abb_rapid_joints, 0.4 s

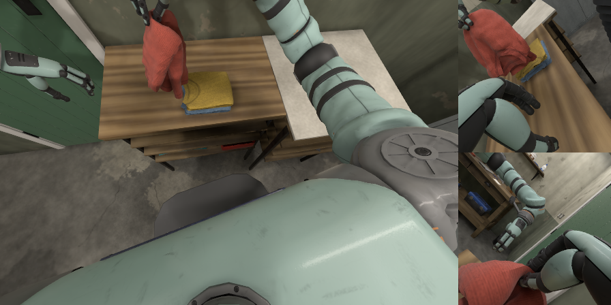R joints 69 35 -22 98 114 -85 4, 518 -2 254, 7 41 -91, 15 90 42, 0, tips 13 30 106, 18 43 106, 3 43 105. L joints 70 75 -55 96 141 -80 -31, 505 235 127, -1 0 -100, -9 100 0, 44, tips 13 -11 105, 18 -68 106, 4 -68 105. Torso joints 204. Base. Head -20 63. Camera 138 -21 476, 26 -16 -95, -34 -94 6
T_ROB_R: MoveAbsJ [68.6,34.7,-22.4,97.7,114.0,-84.9,4.2], vmax, fine, tool0;
T_ROB_R: g_MoveTo 0.0;
T_ROB_R: Set_thumb [12.7,30.5,105.8];
T_ROB_R: Set_index [17.6,42.5,105.6];
T_ROB_R: Set_middle [3.5,43.4,105.3];
T_ROB_L: MoveAbsJ [70.1,74.7,-54.7,96.3,141.1,-79.5,-31.1], vmax, fine, tool0;
T_ROB_L: g_MoveTo 44.0;
T_ROB_L: Set_thumb [12.9,-11.1,104.7];
T_ROB_L: Set_index [17.6,-67.6,105.6];
T_ROB_L: Set_middle [3.7,-67.8,105.3];
Set_torso [204.4];
Set_base [0.0,0.0,0.0];
Set_head [-20.3,63.0];

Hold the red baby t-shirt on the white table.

T_ROB_R: Set_thumb [16.1,60.2,92.2];
T_ROB_R: Set_index [15.7,22.8,95.7];
T_ROB_R: Set_middle [4.1,34.3,100.4];
T_ROB_L: g_MoveTo 43.8;
T_ROB_L: Set_thumb [12.7,-10.4,104.8];
T_ROB_L: Set_middle [3.8,-68.5,104.9];
